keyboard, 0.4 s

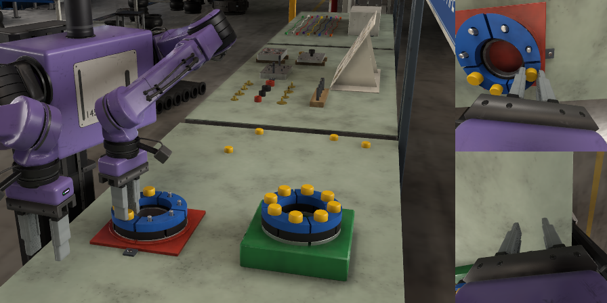R -294 480 805, 0 100 0, -95 0 32, 44. L -204 525 1029, 0 100 -1, -50 -1 -87, 25. Base. Camera 595, 0 36 93, 100 0 0

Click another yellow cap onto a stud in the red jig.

L> r11 z15
